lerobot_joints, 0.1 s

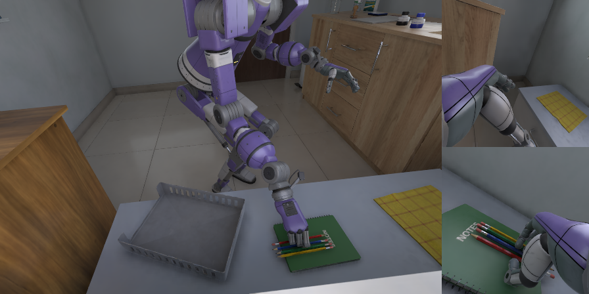R joints 41 -2 20 76 -29 -29 42, 534 -347 17, 25 -6 -97, 72 -65 23, 12, tips 17 26 106, 18 63 108, 6 43 74, -10 40 66. L joints -4 31 18 137 26 -33 70, 419 261 273, 50 -58 -64, -79 -61 -6, 96, tips 15 12 123, 21 -106 124, 4 -106 125, -13 -107 122. Torso joints 195. Camera 617 -750 657, -55 59 -59, 76 65 -7
{"right_j1.pos": 40.8, "right_j2.pos": -2.4, "right_j3.pos": 19.8, "right_j4.pos": 75.9, "right_j5.pos": -28.5, "right_j6.pos": -28.9, "right_j7.pos": 42.0, "right_grip.pos": 13, "right_thumb_x.pos": 17.3, "right_thumb_y.pos": 26.1, "right_thumb_z.pos": 106.3, "right_index_x.pos": 18.1, "right_index_y.pos": 63.0, "right_index_z.pos": 108.1, "right_middle_x.pos": 6.2, "right_middle_y.pos": 43.5, "right_middle_z.pos": 73.8, "right_ring_x.pos": -9.9, "right_ring_y.pos": 40.2, "right_ring_z.pos": 65.6, "left_j1.pos": -4.4, "left_j2.pos": 31.3, "left_j3.pos": 17.8, "left_j4.pos": 137.2, "left_j5.pos": 26.2, "left_j6.pos": -33.0, "left_j7.pos": 69.9, "left_grip.pos": 100, "left_thumb_x.pos": 15.0, "left_thumb_y.pos": 12.0, "left_thumb_z.pos": 123.1, "left_index_x.pos": 21.1, "left_index_y.pos": -105.7, "left_index_z.pos": 124.2, "left_middle_x.pos": 4.0, "left_middle_y.pos": -106.2, "left_middle_z.pos": 125.3, "left_ring_x.pos": -12.6, "left_ring_y.pos": -106.9, "left_ring_z.pos": 121.5, "t1.pos": 194.8}

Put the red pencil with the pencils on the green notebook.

{"right_j1.pos": 39.1, "right_j2.pos": 0.2, "right_j3.pos": 15.9, "right_j4.pos": 79.6, "right_j5.pos": -27.4, "right_j6.pos": -32.8, "right_j7.pos": 45.0, "right_grip.pos": 10, "right_thumb_x.pos": 17.3, "right_thumb_y.pos": 29.3, "right_thumb_z.pos": 106.2, "right_index_x.pos": 18.5, "right_index_y.pos": 62.4, "right_index_z.pos": 108.1, "right_middle_x.pos": 6.2, "right_middle_y.pos": 43.6, "right_middle_z.pos": 73.8, "right_ring_x.pos": -10.0, "right_ring_y.pos": 40.5, "right_ring_z.pos": 65.1, "left_j1.pos": -4.4, "left_j2.pos": 31.3, "left_j3.pos": 17.7, "left_j4.pos": 137.1, "left_j5.pos": 26.2, "left_j6.pos": -33.0, "left_j7.pos": 69.8, "left_grip.pos": 100, "left_thumb_x.pos": 15.0, "left_thumb_y.pos": 12.0, "left_thumb_z.pos": 123.1, "left_index_x.pos": 21.1, "left_index_y.pos": -105.6, "left_index_z.pos": 124.2, "left_middle_x.pos": 3.9, "left_middle_y.pos": -106.2, "left_middle_z.pos": 125.3, "left_ring_x.pos": -12.6, "left_ring_y.pos": -106.9, "left_ring_z.pos": 121.5, "t1.pos": 195.4}
